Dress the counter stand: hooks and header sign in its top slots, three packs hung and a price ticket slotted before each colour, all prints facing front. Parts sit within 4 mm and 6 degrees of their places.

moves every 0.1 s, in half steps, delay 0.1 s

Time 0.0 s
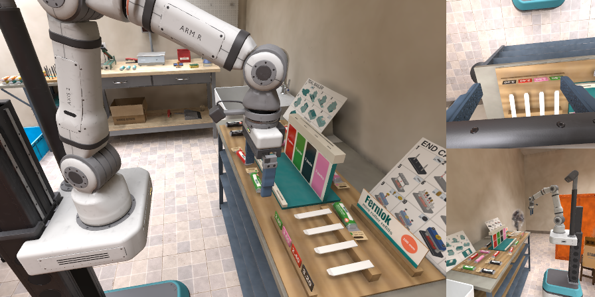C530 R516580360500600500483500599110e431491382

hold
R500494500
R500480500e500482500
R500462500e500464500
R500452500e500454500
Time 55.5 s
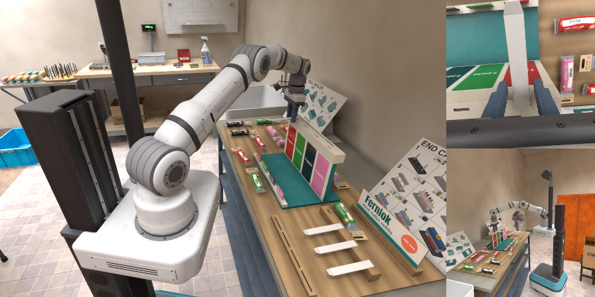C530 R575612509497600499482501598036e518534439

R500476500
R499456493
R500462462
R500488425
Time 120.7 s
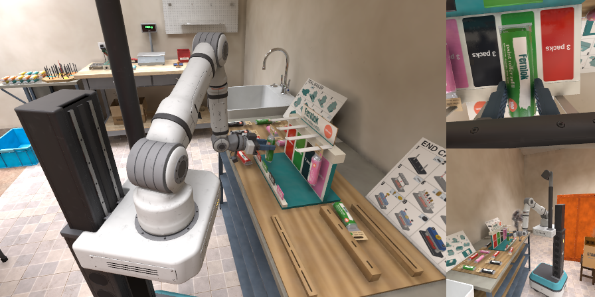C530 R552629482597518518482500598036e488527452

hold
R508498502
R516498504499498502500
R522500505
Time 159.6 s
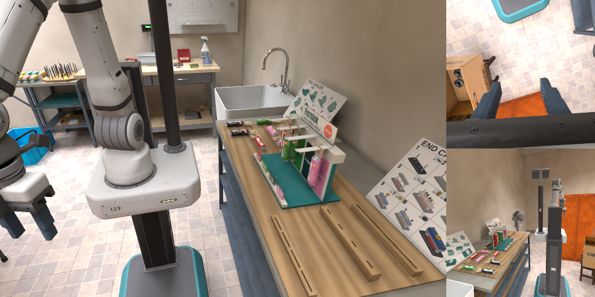C530 R409589332500600500600500492054e420477405

B443500487
B442501487
B441501487
B440502487
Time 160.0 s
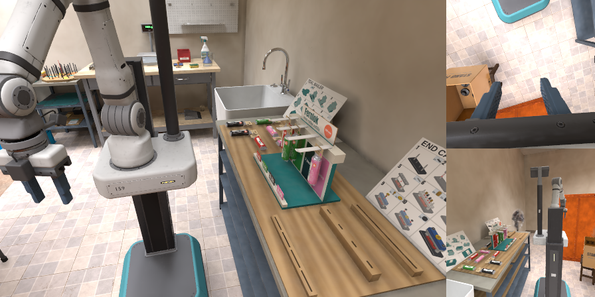C530 R404589355500600500600500492054e414477428

B439502487
B439503489
B439503490
B440503492
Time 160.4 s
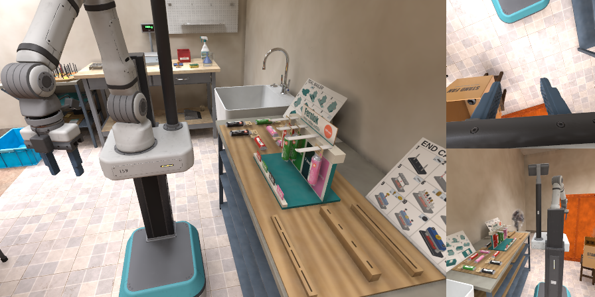C530 R398589381500600500600500491054e409477453

B441503494
B442503495
B443503497
B445503499
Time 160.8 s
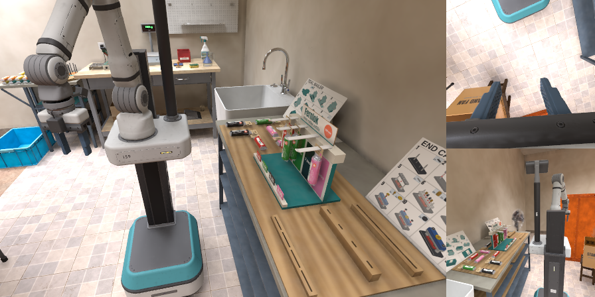C530 R391589405500600500600500490054e403477477

B447503501
B449502503
B452502504
B456502505
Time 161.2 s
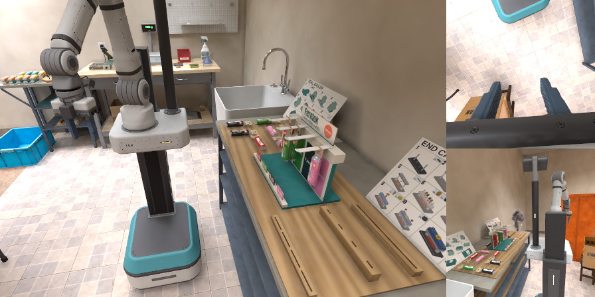C530 R386589427500600500599500489054e399477500

B459502505
B462502505
B466502505
B470502505
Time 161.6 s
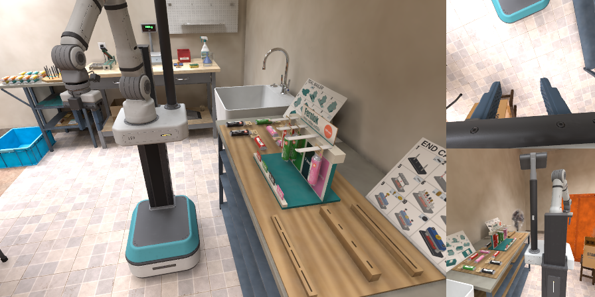C530 R383589444500600500599500489054e395477517

B474502505
B478502506
B482502506
B487502506
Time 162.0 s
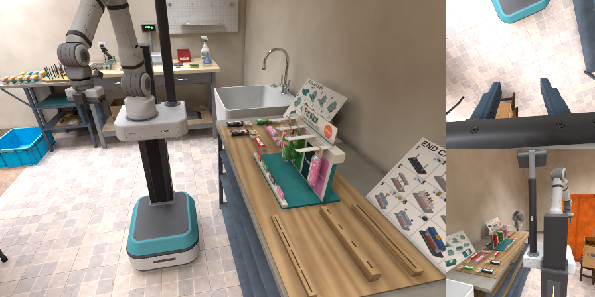C530 R381589454500600500599500489054e393477528

B491502506
hold
B499502509
B502501514
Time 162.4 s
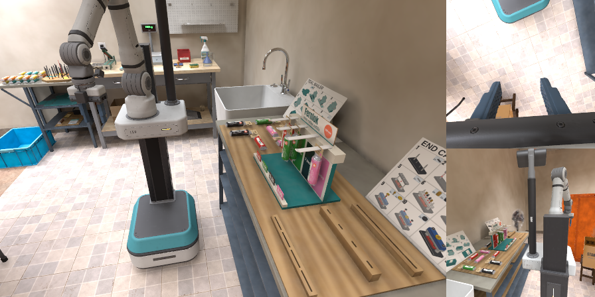C530 R380589457500600500599500489054e392477532

B503501521
B505501530
R502500501 B506502540
B508502549
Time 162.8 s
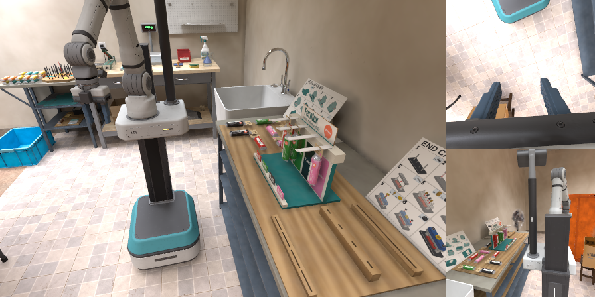C530 R385589455500600500600500494054e394477531

B508502557
B509502565
B510503573
B511503580
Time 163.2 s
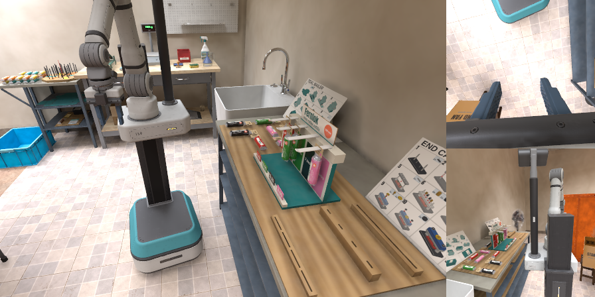C530 R400589452500600500600500507054e397477528

R502500501 B512503588
B514504594
B515505599
B514504604
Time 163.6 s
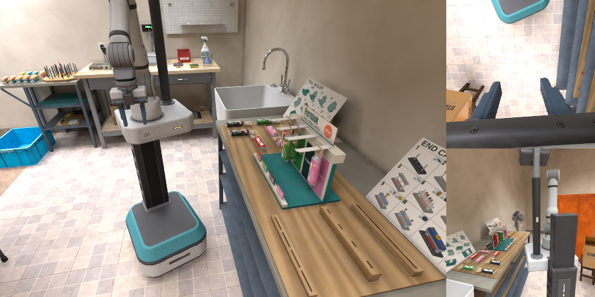C530 R422589450500600500596500527054e404477525

R498500499 B514505607
B516509606
B516509601
B513506598
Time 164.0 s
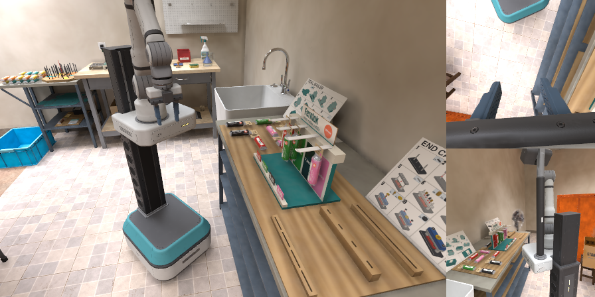C530 R452589456500600500586500551054e414477523

B515509600
B518514589
B516509581
B514506581
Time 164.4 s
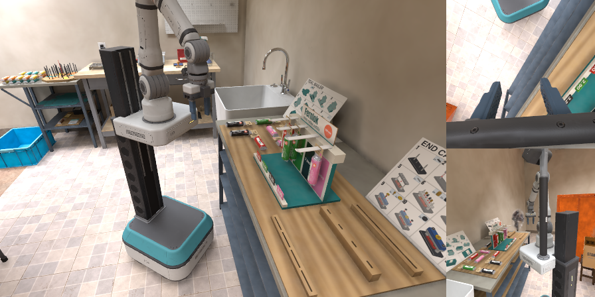C530 R479590470499600500569501572054e424477524

R481496492 B517512574
B515513569
B511507561
B510510563
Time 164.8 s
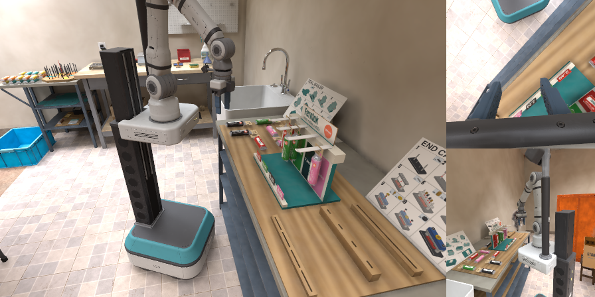C530 R498590485499600500551501586054e433477526

B510514553
B507511550
B505511551
B505514542
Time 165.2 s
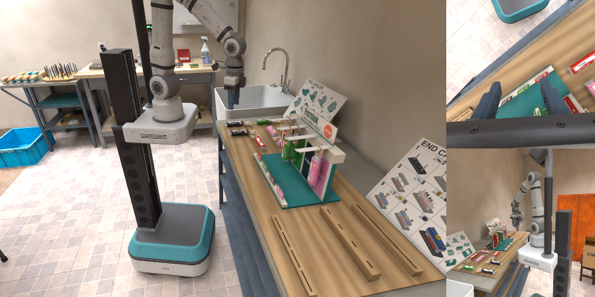C530 R509590497500600500537500593054e439477528

B503514533
B500513527
R493498492 B499514521
B497515513
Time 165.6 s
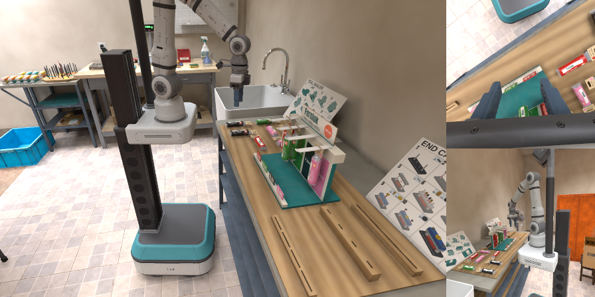C530 R514589504500600500530500596054e442477530

R502500501
hold
hold
R501500503
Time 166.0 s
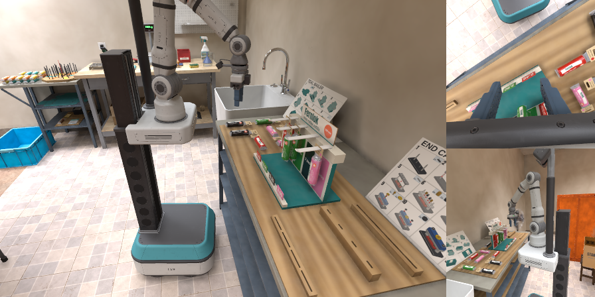C530 R514589504500600501529500596054e442477530

hold
hold
hold
hold
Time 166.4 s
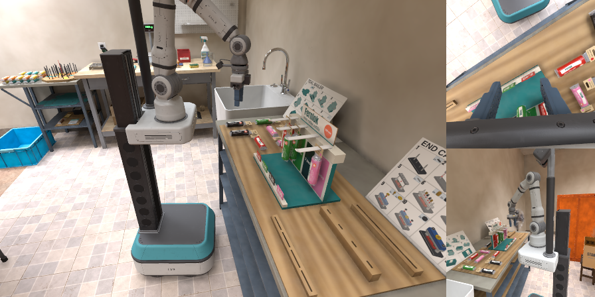C530 R514589505500600500529500596054e442477530

hold
hold
R500486500500492500497 B500500500
R502470501499482502500
R511458501496472503500
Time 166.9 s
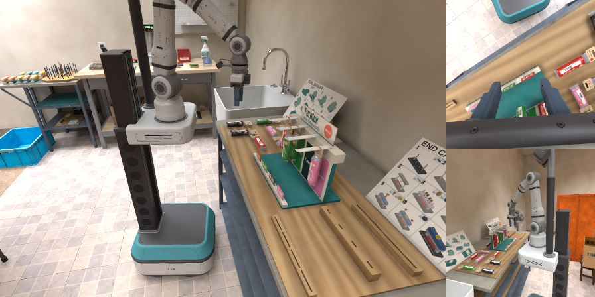C530 R514588505500600500526500596053e442477530

R518452501496464503500
R529452502498462504500
R546460504498460504500
R567472506498460504500
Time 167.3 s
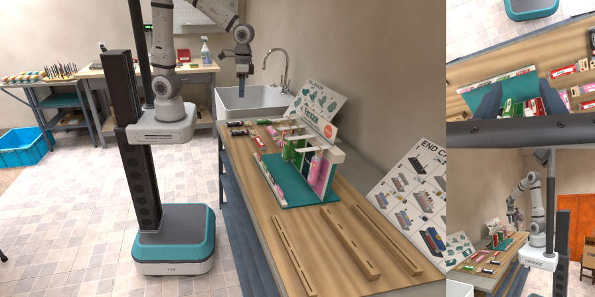C530 R518579505498600498503502600051e441477531

R582480508497462501500
R599490510497462501500
R610496511496462503500
R614500512496462503500
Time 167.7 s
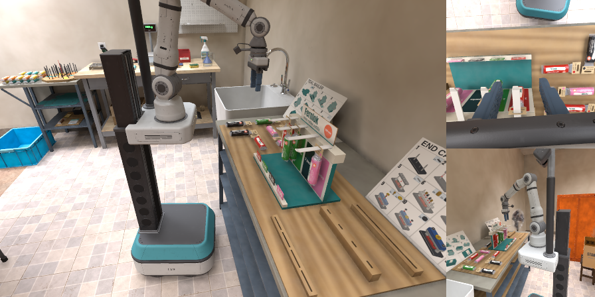C530 R534574507497600496474504597051e453479529

R614502512499462502500
R614500512499464502500
R614500512497464501500
R614500512497462501500
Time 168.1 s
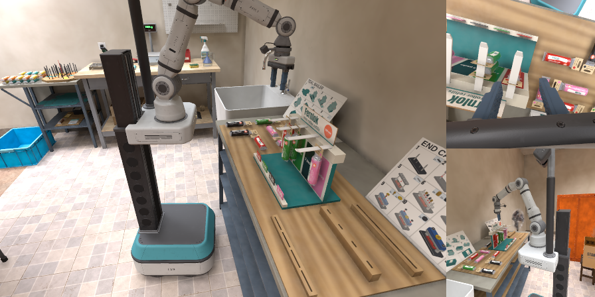C530 R558574509496600493449504586051e474486527

R612502511497462501500
R608508510497462501500
R603520512497462501500
R588536509496462503500
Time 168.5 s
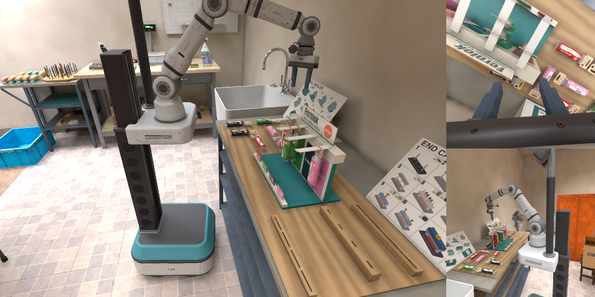C530 R582575511497599490427504568051e493497527

R573554508496460503500
R558576506497460501500
R545592506497462501500
R534602505497462501500
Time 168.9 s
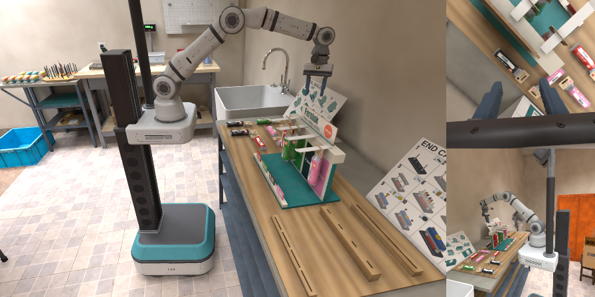C530 R598586513498599487410504544051e508511528

R530608503497460501500
R528610504497460501500
R528610504497462501500
R529608504496462503500
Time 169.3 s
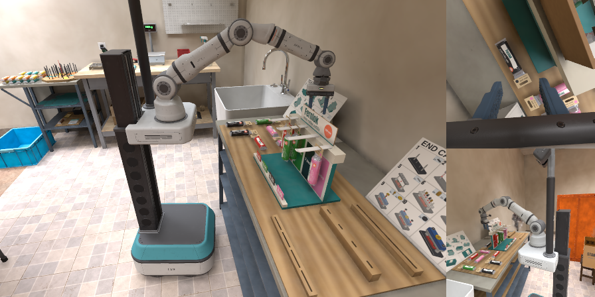C530 R605609514500599485401503517051e516523529

R529608504496460503500
R527608505499462502500
R525604504499466502500
R519586503497474501500
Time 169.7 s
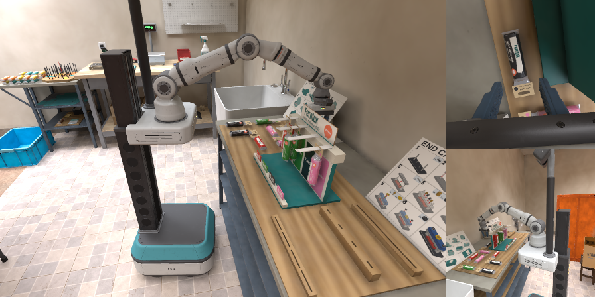C530 R611632515502599484401501489051e524537529

R511562501498484499500
R504530500
hold
R498500499
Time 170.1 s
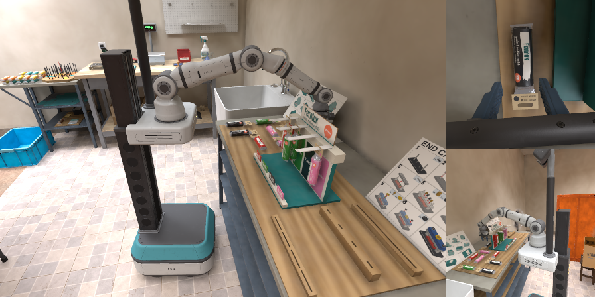C530 R614646515504598483403500476051e528547529

hold
R498504499
R498522495500502500500
R496544491500504500500
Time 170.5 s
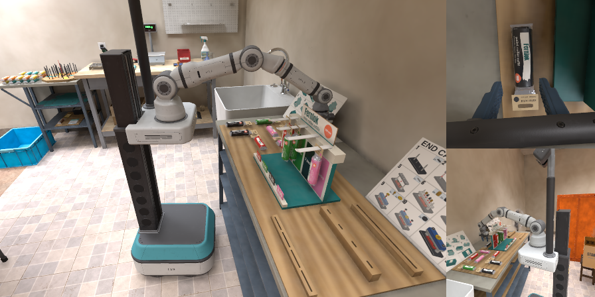C530 R614646515504598483403500476051e528547529

R496562486500506500500
R497568485500504500496
R498562487
R500550491
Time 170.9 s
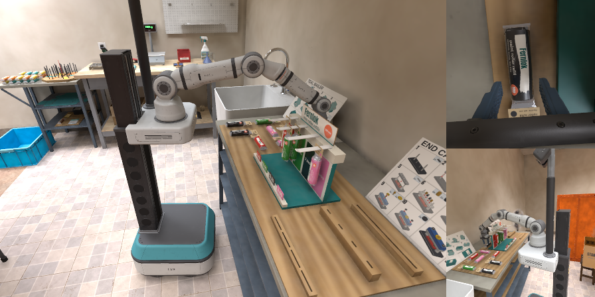C530 R613658512504598483402500479051e530555528

R502530496
R501512498500500500496
hold
R500498500500500500496
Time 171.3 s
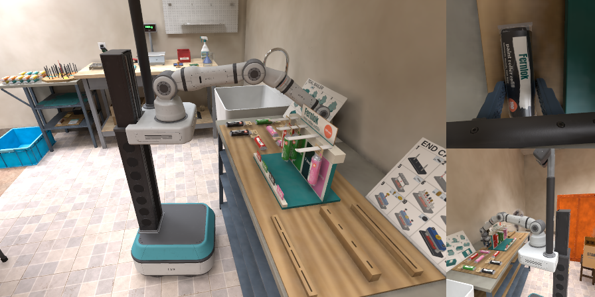C530 R614665511503598483402500479043e531561527

R500498500
R500498500500500500496
hold
R500498500500500500496
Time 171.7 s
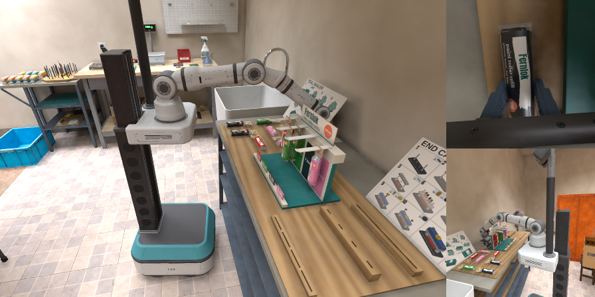C530 R614665511503598483402500479037e531561527

hold
R500500500500500500496
R498496499
R498474499
R501448498501502498500
